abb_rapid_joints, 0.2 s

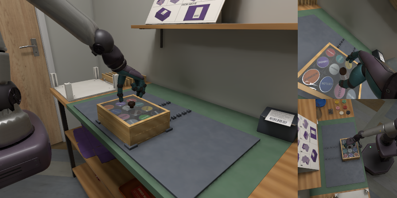R joints -58 13 -63 127 -128 -16 132, 465 17 140, -1 1 -100, 100 1 -1, 70, tips 15 4 124, 24 89 126, 6 89 125, -10 41 66, -21 39 59. Torso joints 604. Base. Camera 93 -549 394, 59 72 -37, 77 -64 -1
MoveAbsJ [-58.1,12.5,-63.5,126.9,-128.0,-16.4,131.9], vmax, fine, tool0;
g_MoveTo 70.0;
Set_thumb [15.0,4.2,124.3];
Set_index [23.5,89.0,125.6];
Set_middle [6.4,89.3,125.3];
Set_ring [-9.8,40.7,65.8];
Set_little [-21.0,38.8,59.4];
Set_torso [603.6];
Set_base [0.0,0.0,0.0];

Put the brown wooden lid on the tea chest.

MoveAbsJ [-79.3,9.6,-84.6,125.5,-144.1,-20.4,147.1], vmax, fine, tool0;
g_MoveTo 70.1;
Set_thumb [15.0,4.1,124.3];
Set_index [22.9,89.5,125.6];
Set_middle [5.5,89.5,125.2];
Set_ring [-9.9,40.6,65.5];
Set_little [-20.7,38.8,59.4];
Set_base [-0.1,-0.1,0.0];
